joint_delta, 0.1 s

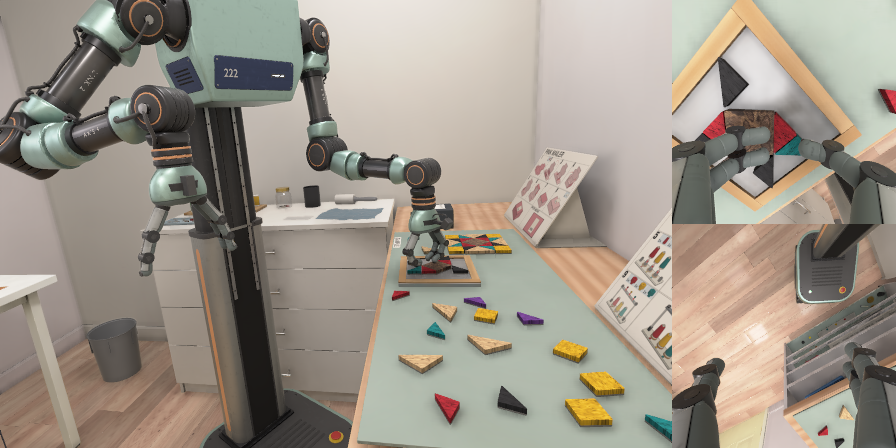R joints -25 40 134 36 -101 -63, 285 -317 212, 0 0 -100, 0 100 0, 126, tips 0 -75 146, 12 74 147, -12 74 147. L joints 3 -2 83 -2 -86 74, 428 226 41, 0 0 -100, -28 -96 0, 27, tips 0 23 129, 12 -21 131, -12 -21 131. Torso joints 919. Base. Camera 888 -605 390, -66 72 -24, 75 66 -8

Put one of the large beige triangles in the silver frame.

Ri500500500m500500500 L495508506508499504504t500503501i500496500m500496500 B500500500
